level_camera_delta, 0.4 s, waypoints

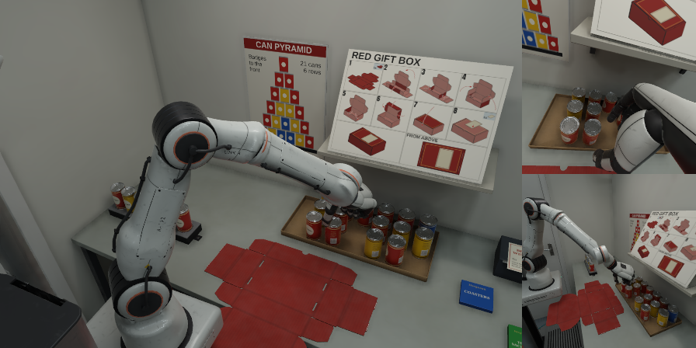R 179 831 935, -23 95 23, 74 1 68, 41, tips 21 23 177, 21 109 178, 9 62 105, -14 57 94, -30 55 84. Base. Camera 1011, -4 58 81, 100 6 0

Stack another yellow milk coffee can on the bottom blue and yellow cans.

R646530483511523507501t500500500i500500500m500500500r500500500l500500499
